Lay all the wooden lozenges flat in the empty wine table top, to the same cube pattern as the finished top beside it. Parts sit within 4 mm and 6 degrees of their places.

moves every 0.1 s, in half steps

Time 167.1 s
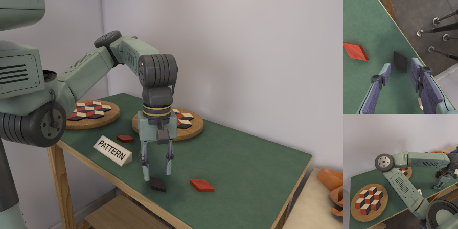C522 R495586376500600500402500478042e453524456

R500536500
R500524500
R500514500
R500506500
hold
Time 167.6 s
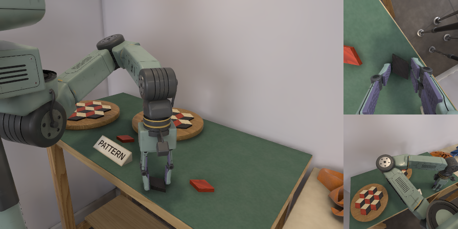C522 R495592376500600500402500478042e454526457

R500500500500500500483
hold
hold
hold
hold
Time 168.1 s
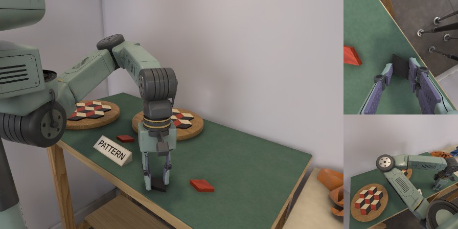C522 R495592376500600500402500478034e454526457

hold
hold
hold
R500480500
R499460503500498500500
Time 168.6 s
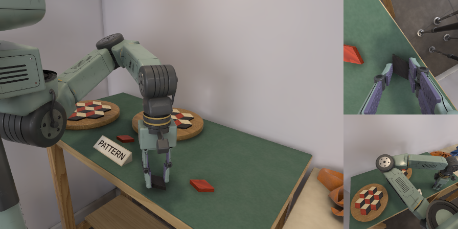C522 R495589376500600499403500478033e454526457

R497454517500488500500
R496458537501476502500
R492468563498466501500
R488478583500462500500
R486488594500460500500
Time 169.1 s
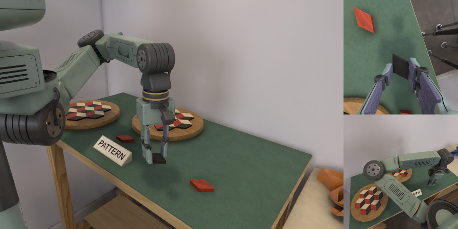C522 R493580391501600499412500453033e438524460

R485496599501462502500
R486500601501462502500
R486500601503462501500
R488500600503462501500
R488500600502462499500
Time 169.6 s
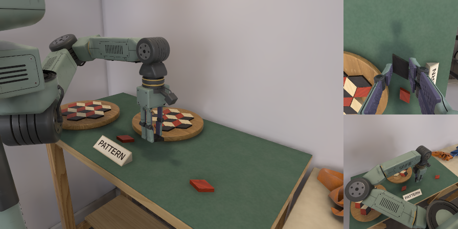C522 R490580418500600499434499425033e413528463

R485502599500462500500
R484502602501460502500
R486500601501460502500
R488500600503462501500
R488502590502464499500
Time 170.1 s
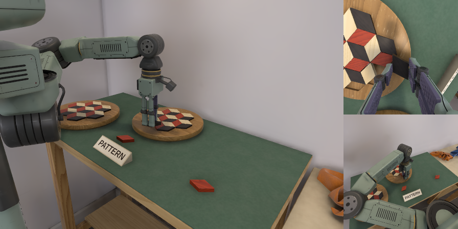C522 R486580445500600499465499406033e398531460

R490504579502466499500
R493506558503472501500
R495508539501482502500
R498506518500490500500
hold
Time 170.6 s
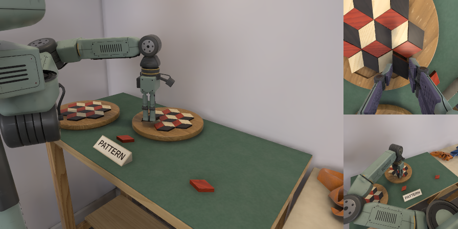C522 R484582457500600499483499401033e394531459

R502500499503500501500
hold
hold
R499508498
R499516498
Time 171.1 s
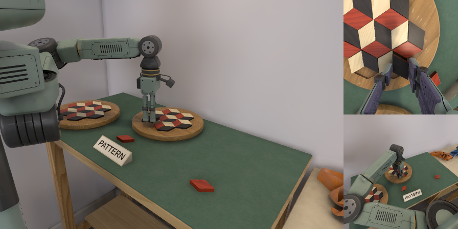C522 R484583456500600500483500401033e394531459

R501518497
R503510501
R507506503
R509504506
R508504504
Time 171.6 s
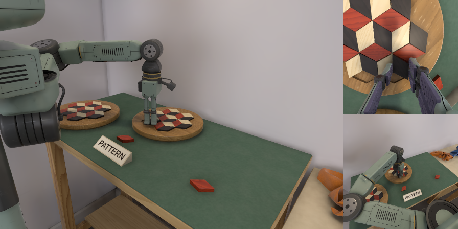C522 R486585457500600500483500401033e395532460

R504504502
R500504500
R499502498
hold
R499500498500502500510
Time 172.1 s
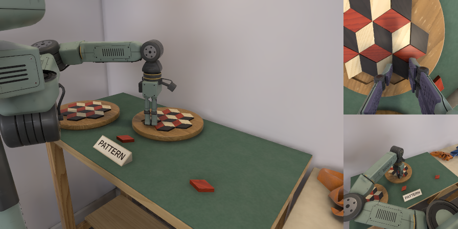C522 R486586457500600500483500401033e396533460

R500500500500502500503
hold
R500502500
hold
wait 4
R500488500
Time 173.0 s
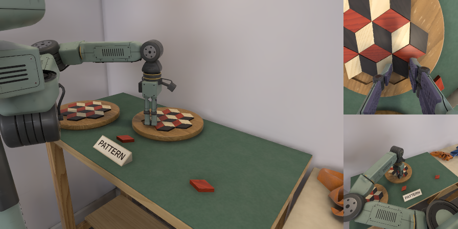C522 R486586457500600500482500402036e396533460

R501474497500498500506
R508472483
R519480463500496500500
R531488438500494500500
R539494418500494500500
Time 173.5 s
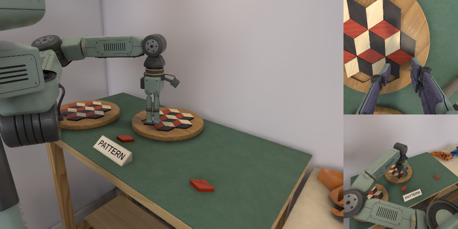C522 R489581449500600500485500401042e400528460

R546498404500494500500
R548500400500494500500
R547500398499494498500
R547500398499492498500e588498506
R549500397497492499500e601514507
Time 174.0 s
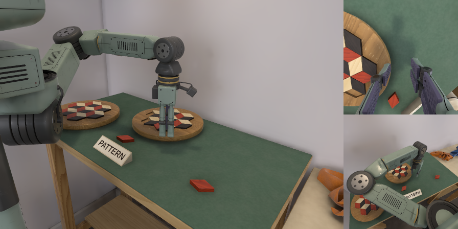C522 R502580422500600501492501400042e420522461

R550500399497494499500e603500496
R549500397500494500500e609502490
R548500396500494500500e614510483
R549504397499494498500e609504472
R548508400499494498500e602496462
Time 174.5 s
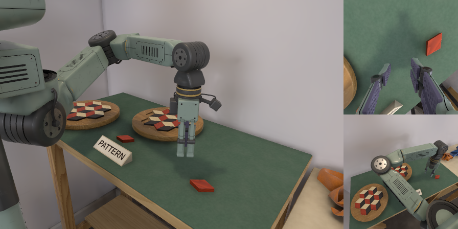C522 R515581395500600500498500400042e450523457

R542514409499494498500e598518466
R537520422499494498500e585528469
R528518445497494499500
R519512463
R509504482
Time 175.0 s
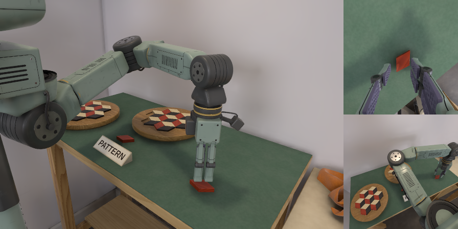C522 R524585376500600500503500400042e470526449

hold
hold
R500518500
R500536500
R500538500
